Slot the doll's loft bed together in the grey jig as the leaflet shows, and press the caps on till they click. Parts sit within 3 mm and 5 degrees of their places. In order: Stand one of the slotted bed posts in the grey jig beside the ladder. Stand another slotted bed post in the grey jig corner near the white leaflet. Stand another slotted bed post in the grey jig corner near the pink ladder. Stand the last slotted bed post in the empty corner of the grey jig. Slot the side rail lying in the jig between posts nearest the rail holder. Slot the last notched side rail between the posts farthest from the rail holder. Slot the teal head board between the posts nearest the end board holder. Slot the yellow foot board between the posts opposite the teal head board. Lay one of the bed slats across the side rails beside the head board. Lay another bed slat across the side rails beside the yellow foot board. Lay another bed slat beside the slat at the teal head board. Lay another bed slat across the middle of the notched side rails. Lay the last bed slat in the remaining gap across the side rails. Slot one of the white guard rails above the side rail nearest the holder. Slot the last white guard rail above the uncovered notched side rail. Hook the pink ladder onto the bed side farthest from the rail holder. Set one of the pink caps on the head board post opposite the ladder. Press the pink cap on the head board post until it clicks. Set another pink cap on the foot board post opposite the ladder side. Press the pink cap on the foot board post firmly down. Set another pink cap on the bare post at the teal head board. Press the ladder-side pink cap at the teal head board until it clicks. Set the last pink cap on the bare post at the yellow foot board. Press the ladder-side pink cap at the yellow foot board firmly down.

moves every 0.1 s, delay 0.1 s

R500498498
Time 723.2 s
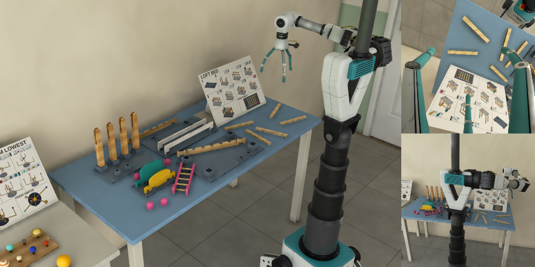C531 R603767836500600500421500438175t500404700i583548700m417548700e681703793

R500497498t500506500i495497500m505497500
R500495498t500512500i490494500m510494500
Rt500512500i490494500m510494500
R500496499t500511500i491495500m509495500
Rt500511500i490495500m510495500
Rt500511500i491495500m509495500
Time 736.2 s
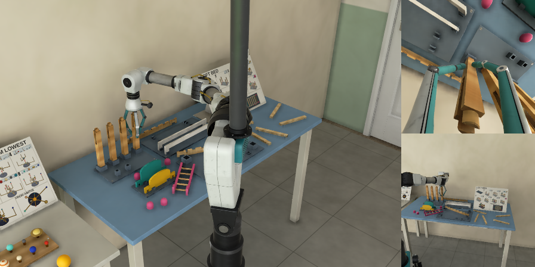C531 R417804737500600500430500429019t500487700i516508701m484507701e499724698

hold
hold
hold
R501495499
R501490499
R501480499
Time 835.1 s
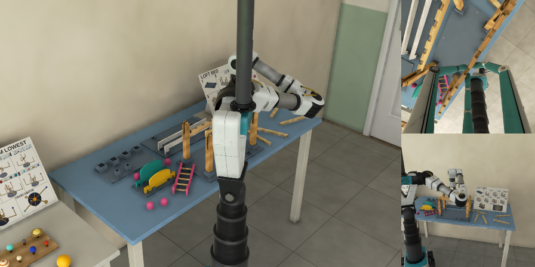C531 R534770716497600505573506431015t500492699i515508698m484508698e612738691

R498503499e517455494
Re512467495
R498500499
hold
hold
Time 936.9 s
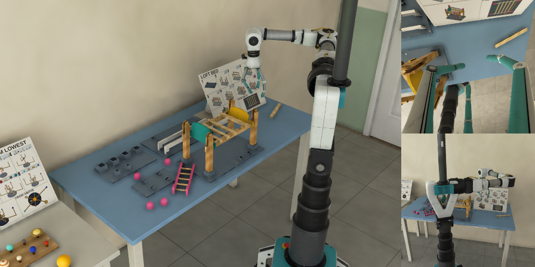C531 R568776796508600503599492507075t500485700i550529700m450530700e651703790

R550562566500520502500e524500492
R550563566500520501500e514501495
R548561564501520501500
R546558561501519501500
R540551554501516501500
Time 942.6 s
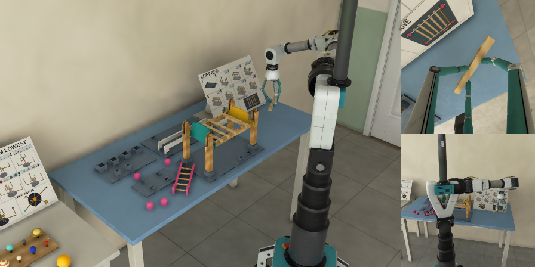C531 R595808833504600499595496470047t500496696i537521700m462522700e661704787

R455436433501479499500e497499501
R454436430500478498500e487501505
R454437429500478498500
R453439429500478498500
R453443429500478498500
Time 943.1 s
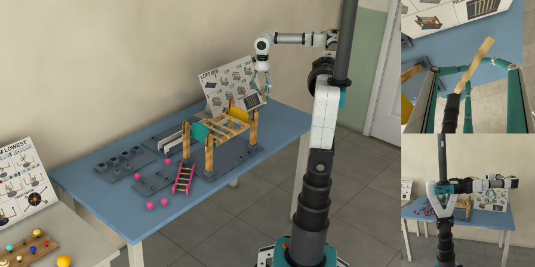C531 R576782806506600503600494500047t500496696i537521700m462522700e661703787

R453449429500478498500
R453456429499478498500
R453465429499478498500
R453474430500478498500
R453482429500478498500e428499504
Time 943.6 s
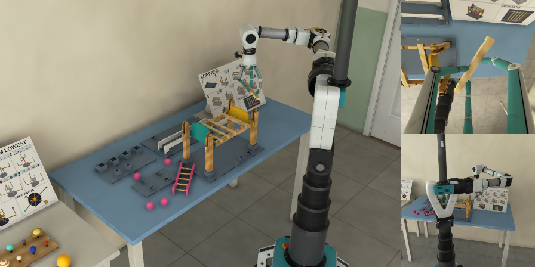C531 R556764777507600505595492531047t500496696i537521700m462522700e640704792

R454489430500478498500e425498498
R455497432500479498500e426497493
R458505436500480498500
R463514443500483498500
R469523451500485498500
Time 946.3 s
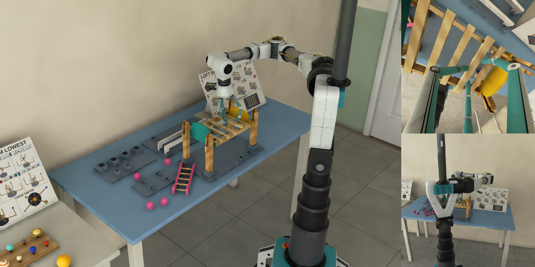C531 R527783736509599509571487570047t500496696i537521700m462522700e589712786

R501503499
R501504499
R501506499
R501506499
R501506499
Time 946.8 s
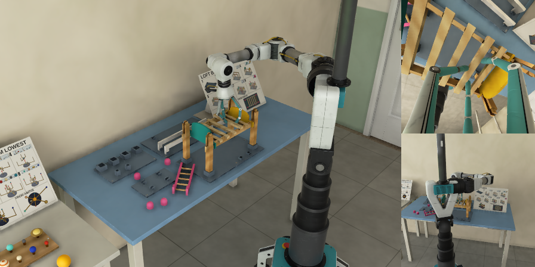C531 R527785737509599509571487570047t500496696i537521700m462522700e590712786

R501505498
R501506498
R501505498
hold
hold
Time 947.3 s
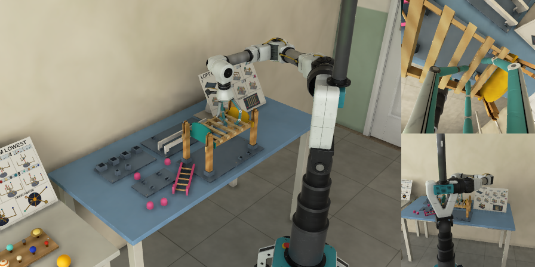C531 R527788736509599509571487570047t500496696i537521700m462522700e590713786

R501499499
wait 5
Rt500496500i509505501m491505501
Rt500497499
Rt500497499i509505500m491505500
Rt500497500i509505500m491505500
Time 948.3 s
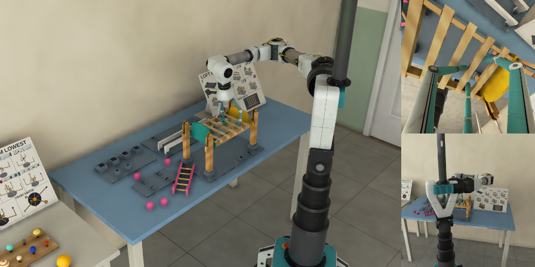C531 R528788737509599509571487570061t500493696i544525701m455526701e590713786

Rt500496502i509505500m491505500
Rt500498502i508505499m491505499
Rt500499502i505504499m494504499
Rt500498502i503502499
hold
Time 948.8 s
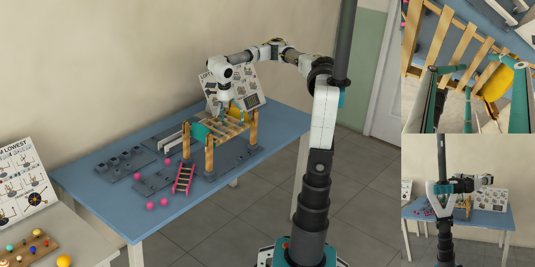C531 R528788737509599509571487570082t500488699i556532700m443533700e590713786

hold
R500495499t500484500i495497500m504498500
R500490499i490494500m509495500
R500481499i489494500m510494500
R500474498i490494500m510494500
R497468500500496500500i490494500m510494500
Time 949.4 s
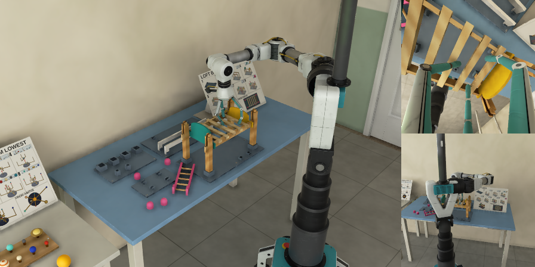C531 R527785737509599509571487570078t500472699i546527699m452528700e590713786

R492467503499491500500i490494500m510494500
R483471508497482499500i490494500m510494500
R473477514496473499500i490494500m510494500
R463484519495462499500i490494500m511494500
R454490524495453499500i496498500m510495500
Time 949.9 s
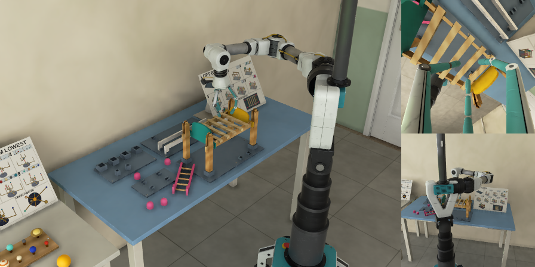C531 R521773740508599507553490584054t500472699i530517700m467519700e588709786

R448498527494446500500i496498500m505497500
R445507529494443501500t500502500i497498499m503498499
R445519529495443502500t500507499i491495498m507496498
R448530528496445502500t500500501i499500500m501500500
R454543525497450502500t500497501i502501501
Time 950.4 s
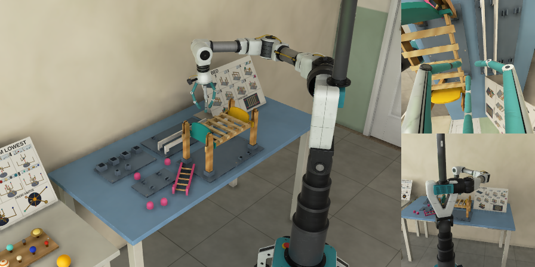C531 R499776751504600503481498598036t500476699i521512698m478513699e580709782

R460552521498457503500
R469558517498467503500
R477558512499475503500m499500500
R486553507500483502500
R492546504500489502500
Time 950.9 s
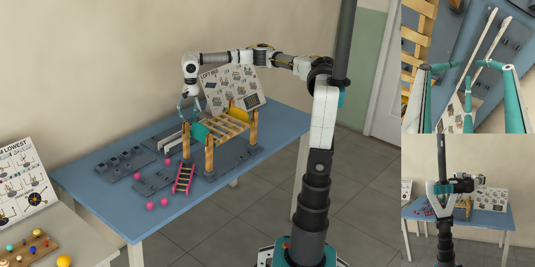C531 R484797759501600500434501575044t500472700i524514699m476514700e571717776

R497536502
R499527500
R500517499
R500509498
R501504498
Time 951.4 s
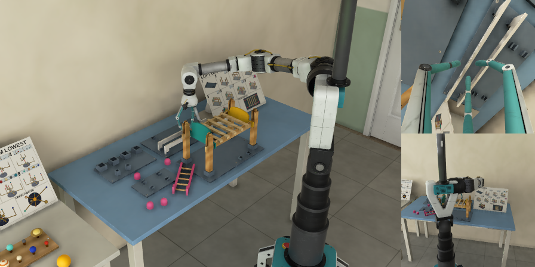C531 R482811760500600500429500571044t500472700i524514699m475514700e570723773

hold
hold
hold
R501500499
R501503499
R501509499
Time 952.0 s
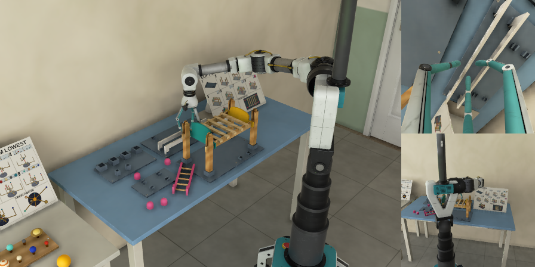C531 R482812760500600500429500571044t500472700i524514699m475514700e570724773

R501513499
R501513499
R501511499
R501507499
R501504499
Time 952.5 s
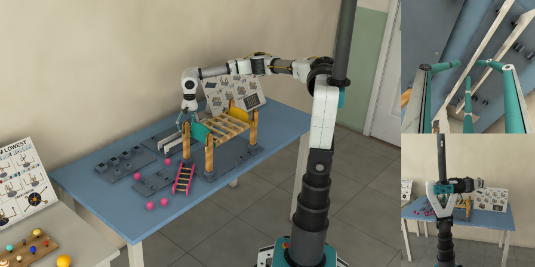C531 R482817760500600500429500571044t500472700i524514699m475514700e570726772

hold
R501500499
hold
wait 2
Rt500506500i494497500m506496500
Rt500510498
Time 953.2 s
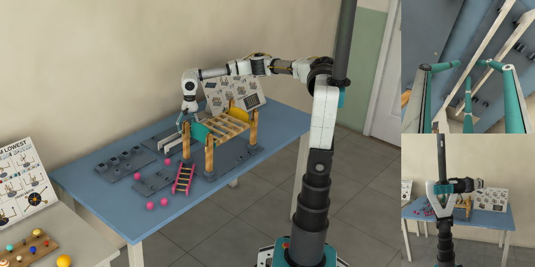C531 R482818760500600500429500571044t500472700i524514699m475514700e570727772

Rt500510498i494496500m506496500
Rt500510498i495497500m505497500
Rt500508499
Rt500507499i498499500m502499500
Rt500507499
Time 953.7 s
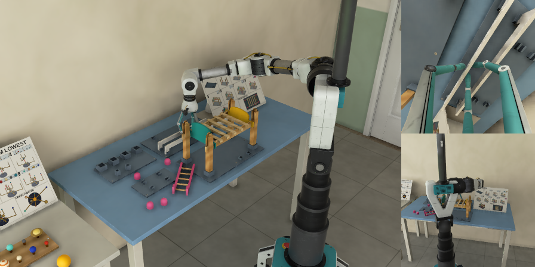C531 R482818760500600500429500571020t500487697i516509699m484509700e570727772

Rt500507499
Rt500507499
Rt500508499i500498500
Rt500507498i500497499m501496499
Ri500495499m501494499
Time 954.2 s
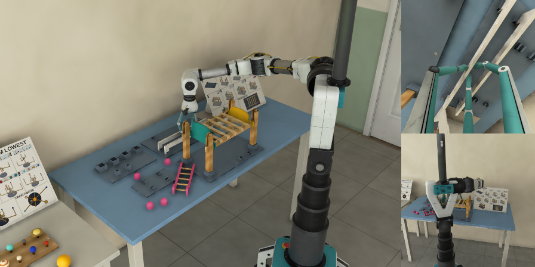C531 R482818760500600500429500571017t500493697i515511700m484511700e570727772

Ri500492499m502492498
Ri499491499m502490498
R501496499
R501492499
R501483499e498490502
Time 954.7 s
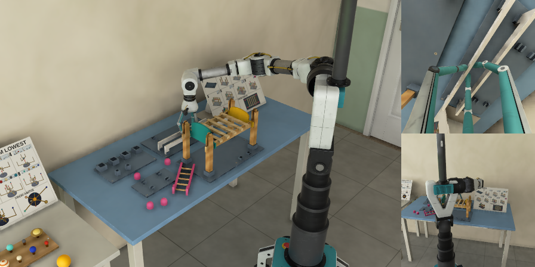C531 R482818760500600500429500571016t500492698i516509700m485509699e570727772

R501472498e500486504
R501461498
R501450498
R501442498
R500436499
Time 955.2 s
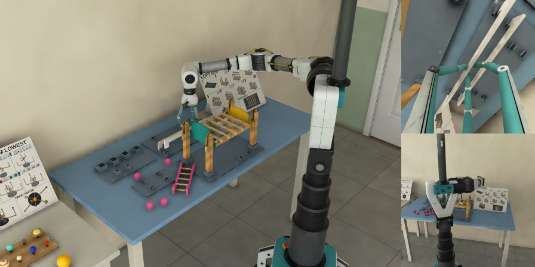C531 R482807760499600500429500571016t500492698i516508700m484508699e570721774

R503433497
R506432494
R514433489501500500500
R523435483
R533441476502500500500
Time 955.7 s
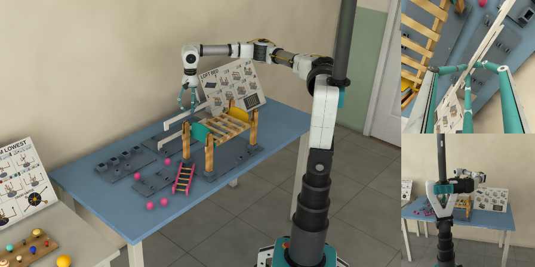C531 R484780759499600500429499571016t500492698i516508700m484508699e572710777

R542448469502500501500
R545459467502500501500
R543470469502500501500
R536482474
R527491479501500500500
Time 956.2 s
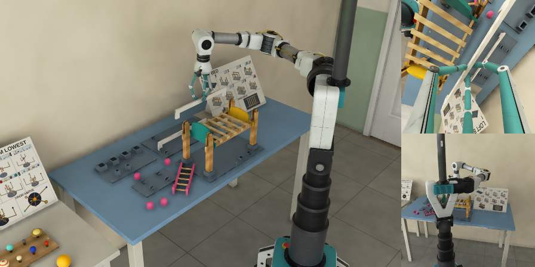C531 R499761748497600503429495570016t500492698i515508700m484508699e581703782

R520497485
R513500490
R508500494
hold
hold
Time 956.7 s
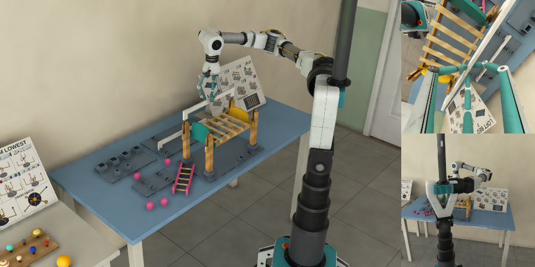C531 R507759742497600504429495570016t500492698i516508700m484508699e584703784

R501499498
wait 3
R500501499499500500500
R500503500498499500500
R500505501497499499500
R500506502497499499500
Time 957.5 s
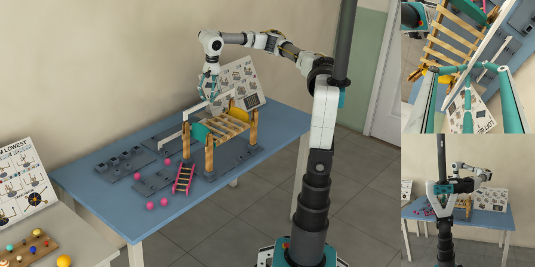C531 R507760742497600503429496570016t500492698i516508700m484508699e584703784

hold
hold
hold
hold
hold
hold
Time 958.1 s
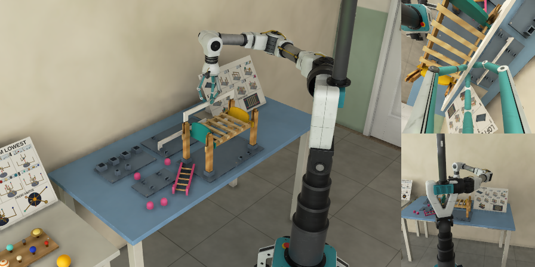C531 R507762743498600500428498570016t500492698i516508700m484508699e585704784

R500500499
R500502499
R501504499
R501504498
R501504498
R501504498
R501504499
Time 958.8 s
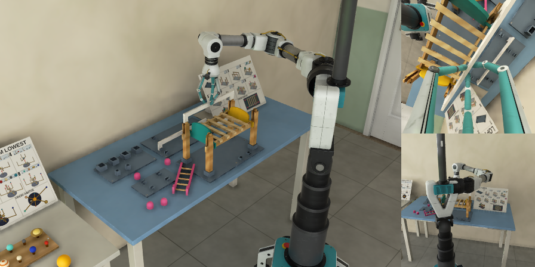C531 R507763743498600500428498570016t500492698i516508700m484508699e585705784

hold
R501500499
hold
hold
R501500498
R501503498
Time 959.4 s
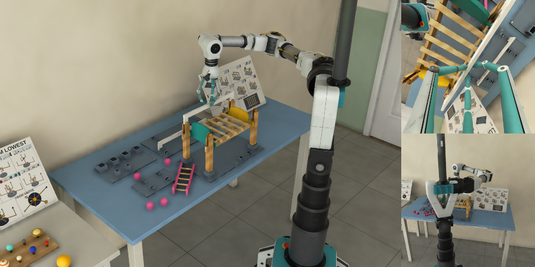C531 R507765743498600500428498570016t500492698i516508700m484508699e585705785

R501508498
R501513499
R501519499
R501522499e503506501
R501522499
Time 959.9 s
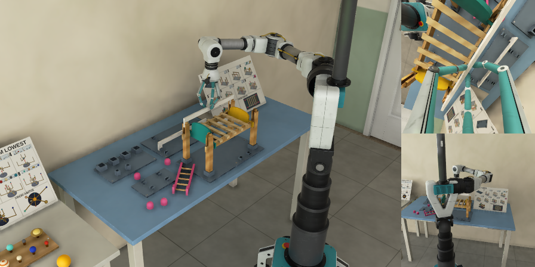C531 R507770743498600500428498570016t500492698i516508700m484508699e586707785

R501520499
R501515499
R501511499
R501507499
hold
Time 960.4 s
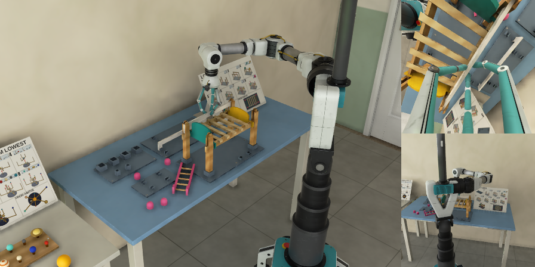C531 R507777743498600500428498570016t500492698i516508700m484508699e586709785

hold
R500500498
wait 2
R501500499
hold
Rt500504499i500501500m500501500
Rt500499500i499500500m500500501
Ri501500500m499500500
Rt500498500i502499500m498499500
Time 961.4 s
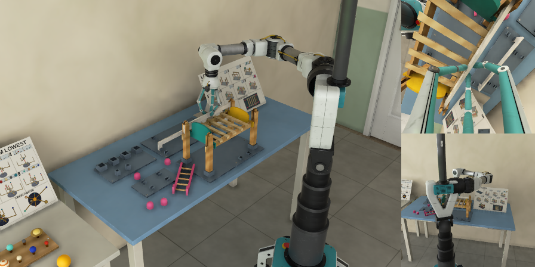C531 R507778743498600500428498570017t500492698i515510700m484510700e587710785

Rt500498500i503500500m497500499
Rt500497500i503501500m497501500
R501496498t500488501i507504500m493504500
R501492498t500485501i509505500m491506500
R498485500t500488501i506504500m494504500
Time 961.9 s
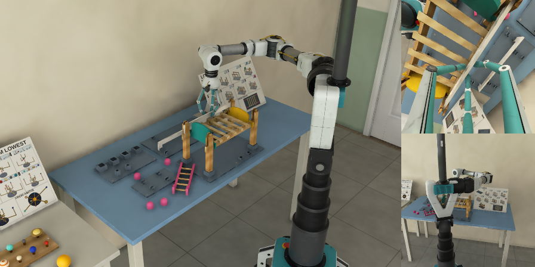C531 R507778743498600500428498570027t500485698i520511700m480511700e587710785

R495476503i501501500m499501500
R488471509t500498500
R479471515
R469481523t500499500
R459497530500500499500
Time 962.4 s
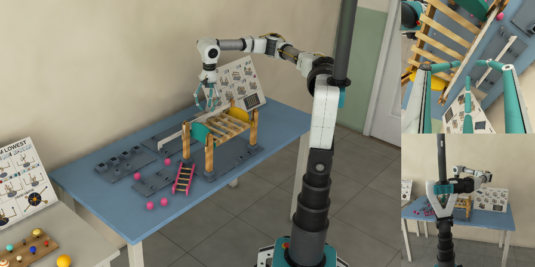C531 R504770746498600500428498570043t500472699i524514700m475514700e584707784

R453517535
R451535537501501499500
R454549536
R459558533501501500500
R466562527
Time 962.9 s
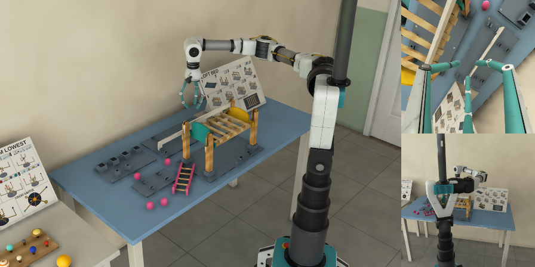C531 R485777760500600500429500570044t500472699i524514700m475514700e573709777

R474562520
R482557514
R489551508
R494541505
R498531502
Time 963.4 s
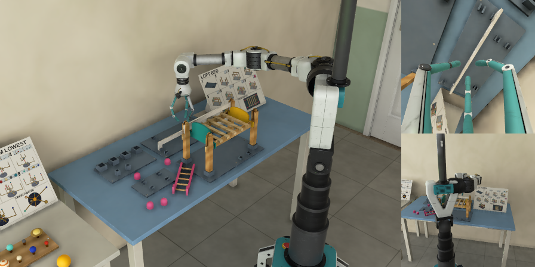C531 R474802769501600499429501571044t500472699i524514700m475514700e563719769

R500521500
R501513499
hold
R501502498
hold
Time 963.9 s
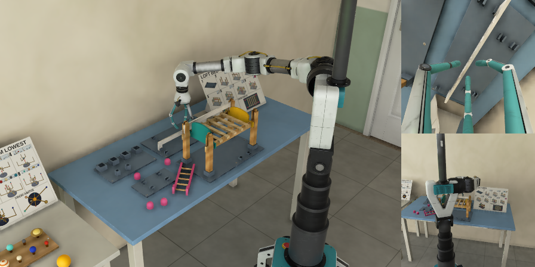C531 R473811769500600500429500571044t500472699i524514700m475514700e562723767

hold
hold
R501501499
R501503499
R501509499
R501513498
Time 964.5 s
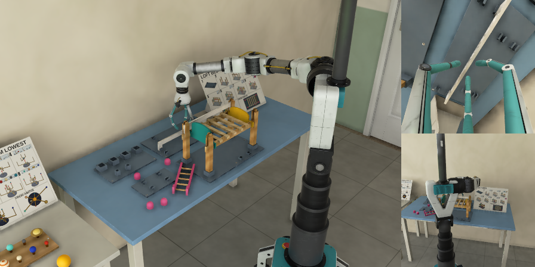C531 R473812769500600500429500571044t500472699i524514700m475514700e562724767

R502514498
R501511498
R501507499
R501503498
R501501498
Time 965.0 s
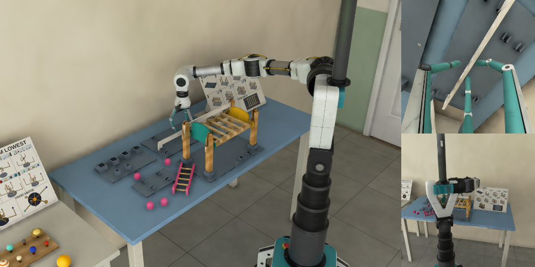C531 R473818769500600500429500571044t500472699i524514700m475514700e562726765

hold
hold
hold
Rt500505501i493496500m507497500
Rt500509499
Rt500510499i493496500m507496500
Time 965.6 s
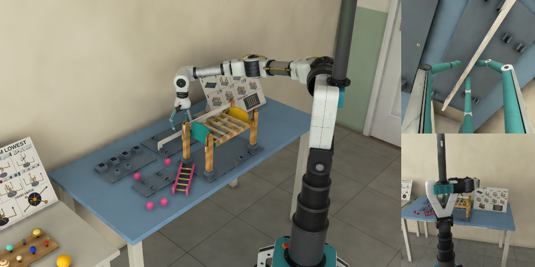C531 R473818769500600500429500571036t500475700i521512700m479512700e561727765

Rt500510498m504497500
Rt500509499
Rt500509499
Rt500508499
Rt500509498
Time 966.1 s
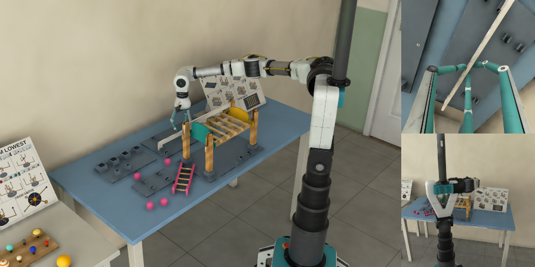C531 R473818769500600500429500571018t500490698i516509700m484509700e561727765

Rt500510497i499499499m501499500
Ri498497498m501497499
Ri498494498m502494499
Ri497492498m502492498
Ri497489498m502490498
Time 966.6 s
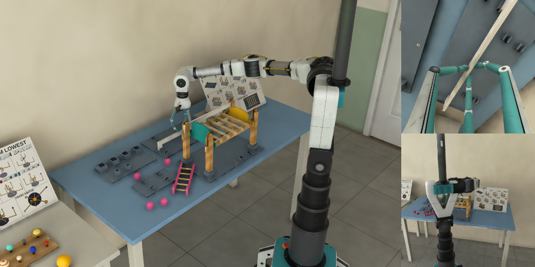C531 R473818769500600500429500571016t500494697i516511699m484511700e561727765

Ri496488498m503489497
R501496499
R501491499
R501482499
R501470499
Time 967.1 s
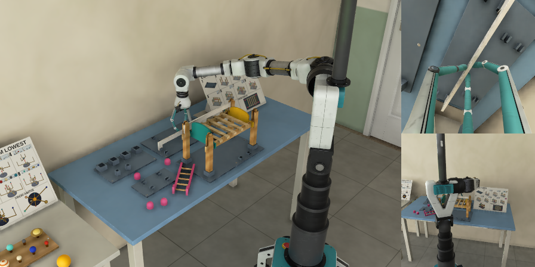C531 R473817769500600500429500571016t500492698i515508700m484508699e562726765

R501458499
R502447499
R504437497
R507431493
R514428487
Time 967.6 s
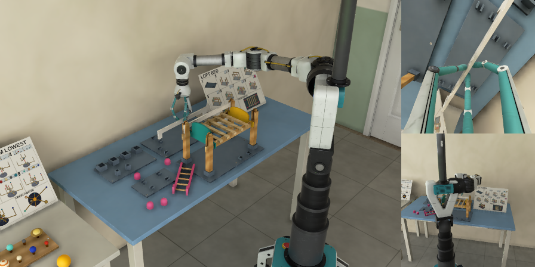C531 R474798769499600500429499570016t500492698i515508700m484508699e563719769

R522427479
R533428471501500500500
R542430463
R549436457501500500500e529476520
R554445453501500500500e529479518
